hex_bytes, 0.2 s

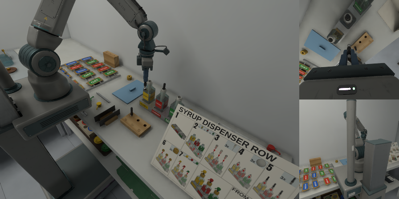R 4 401 643, 0 100 -1, 11 -1 -99, 11. Base. Camera 648, 4 64 76, 100 -6 0

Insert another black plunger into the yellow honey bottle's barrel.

8C965C6F3800800800FFF800800800
